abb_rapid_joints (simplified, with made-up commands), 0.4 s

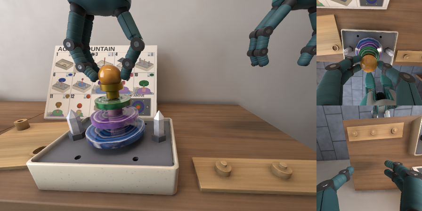R joints 97 91 -61 116 105 -95 -28, 425 -309 213, 1 -1 -100, 20 98 0, 70, tips 0 -44 146, 12 43 146, -12 43 147. L joints 110 47 -68 107 -80 95 -16, 428 37 190, 1 0 -100, -20 -98 0, 34, tips 0 26 145, 12 -25 147, -12 -25 146. Torso joints 433. Base. Head -9 21. Camera 195 -14 209, 93 -14 -35, -15 -99 0
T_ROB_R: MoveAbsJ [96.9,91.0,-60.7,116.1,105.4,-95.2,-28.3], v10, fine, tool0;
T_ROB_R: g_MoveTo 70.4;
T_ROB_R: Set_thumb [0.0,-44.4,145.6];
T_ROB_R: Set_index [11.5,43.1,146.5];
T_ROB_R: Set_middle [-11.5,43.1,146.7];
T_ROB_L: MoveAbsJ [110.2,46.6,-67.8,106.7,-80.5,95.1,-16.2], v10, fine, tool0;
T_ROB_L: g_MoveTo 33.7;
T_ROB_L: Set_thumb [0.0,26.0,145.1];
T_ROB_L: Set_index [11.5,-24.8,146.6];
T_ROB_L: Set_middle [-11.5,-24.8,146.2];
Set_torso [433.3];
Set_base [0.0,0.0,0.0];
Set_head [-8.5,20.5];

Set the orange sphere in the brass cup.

T_ROB_R: g_MoveTo 70.8;
T_ROB_R: Set_thumb [0.0,-44.0,145.6];
T_ROB_R: Set_index [11.5,42.8,146.5];
T_ROB_R: Set_middle [-11.5,43.4,146.7];
T_ROB_L: g_MoveTo 42.1;
T_ROB_L: Set_thumb [0.0,29.0,145.1];
T_ROB_L: Set_index [11.5,-29.4,146.7];
T_ROB_L: Set_middle [-11.5,-29.4,146.3];
